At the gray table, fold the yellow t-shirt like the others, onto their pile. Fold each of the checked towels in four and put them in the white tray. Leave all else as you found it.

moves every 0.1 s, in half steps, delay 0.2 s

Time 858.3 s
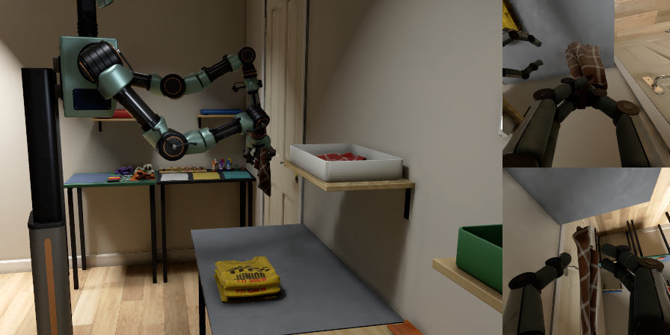C510 R507569677506574567400500508040t500471645i512528646m488528646e432545607 L504526712520598502499498600000t500504645i512494648m488497647e419499700

R494494507502498499500 L496498500493464499500
R494494507 L496498500493464499500
R496496506 L495498498493464499500
R494494507 L495498498493464499500
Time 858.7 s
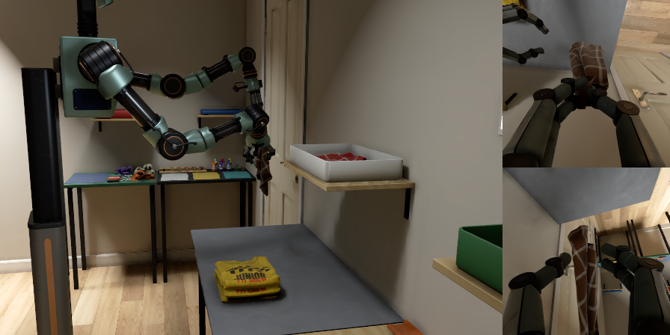C510 R506568679506574567400501508040t500471645i512528646m488528646e432544608 L504526712520598502474504597000t500503645i512494648m488497647e419499700

R494494507 L496498500493462499500
R494494507 L497498499493462499500
R496494506501500502500 L497498499493462499500
R496494506 L495498498493462499500
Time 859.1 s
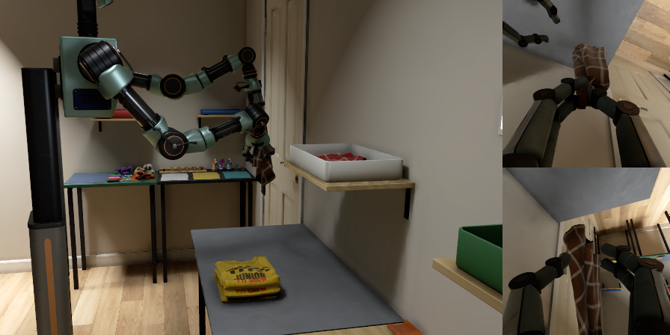C510 R506567680505574567400501507040t500471645i512528646m488528646e432544609 L504526712520598502450509586000t500503645i512494648m488497647e419500700

R496494506 L496496500493462499500
R494496507 L496498500491462500500
R495494509 L496498500491462500500
R495494509 L496498500492462497500
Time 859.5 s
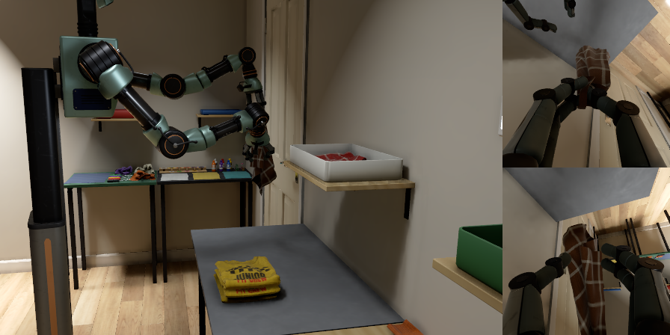C510 R506567682505573568400500507040t500471645i512528646m488528646e432543610 L505526712520598502428513568000t500503645i512494648m488497647e419499699

R495494509502498499500 L495496498492462497500
R494496507 L495498498493462499500
R494494507 L496498497493462499500
R494494507 L496498497493462499500
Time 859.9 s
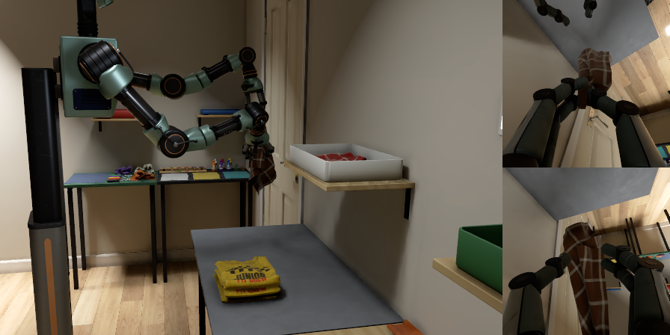C510 R505566684504573568400500507040t500471645i512528646m488528646e432543611 L504526712520598502412517545000t500503645i512494648m488497647e419499700

R494494507 L496498500493462499500
R496494506 L496498500493462499500
R496494506 L496498500493462499500
R494494507 L497498499493462499500
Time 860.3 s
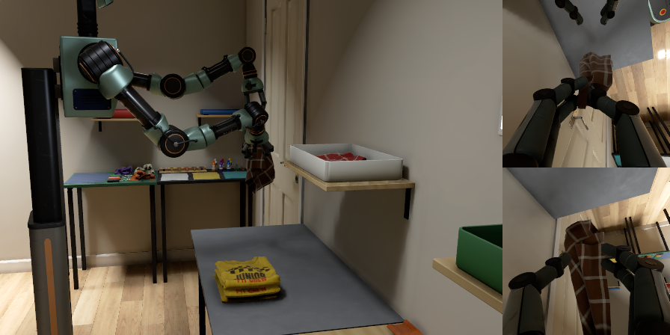C510 R505565685504573568400500506040t500471645i512528646m488528646e432543612 L505526712520598502404519519000t500503645i512494648m488497647e419499699

R494496507 L496496497493464499500
R495494509502500499500 L495496498493464499500
R494494507 L495498498492464497500
R494494507 L496498500493464499500
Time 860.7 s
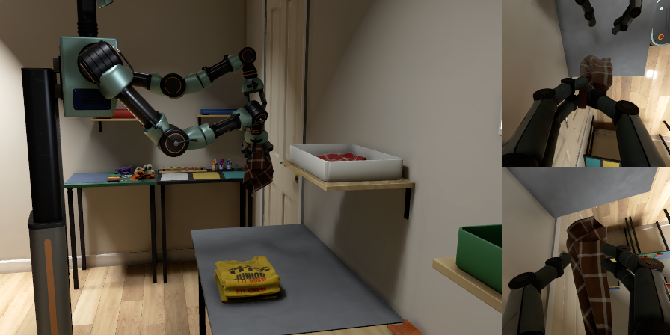C510 R504565687504573568400500506040t500471645i512528646m488528646e432542613 L505526712520598502402520491000t500503644i512494648m488497647e420499699

R496496506 L496498500493466499500
R496496506 L496498500493468499500
R496496502500498500500 L496500500496478500500
Li500522488
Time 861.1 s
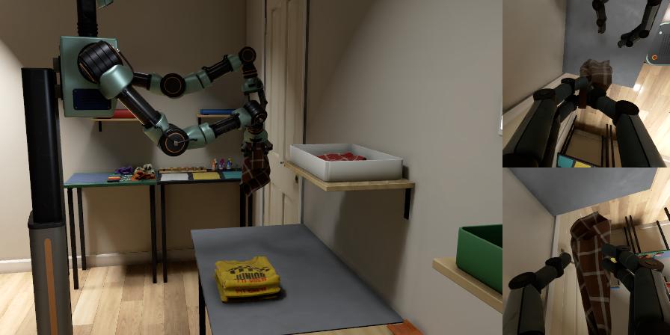C510 R504564688504572569400500506040t500471645i512528646m488528646e431542614 L505526712520598502408519466000t500502644i512494648m488498647e420499699

hold
R497498499
hold
hold
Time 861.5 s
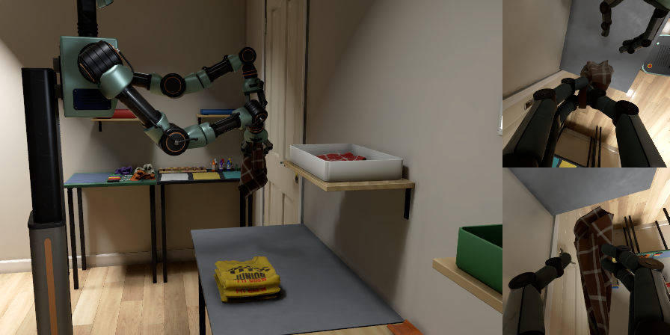C510 R504564689504572569400500505040t500471645i512528646m488528646e432541614 L505526712519598502412518457000t500502644i512495647m488498647e420499700

hold
R496498502 L495496498
hold
L495498498
